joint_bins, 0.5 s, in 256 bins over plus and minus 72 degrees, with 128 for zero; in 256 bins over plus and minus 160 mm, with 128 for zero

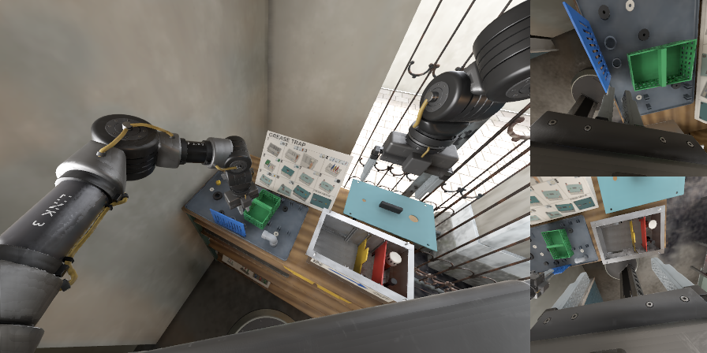R joints 145 54 -126 139 -75 28 -156, 359 -351 461, 0 0 -100, -58 -81 0, 110. L joints 89 -3 -117 78 -63 5 15, 517 12 180, 0 0 -100, 38 -92 0, 16. Torso joints 924. Base. Camera 128 -12 798, 66 -10 -74, -15 -99 0

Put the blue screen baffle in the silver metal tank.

128 128 128 128 128 128 128 255 124 138 132 132 126 122 150 37 128 128 128 128
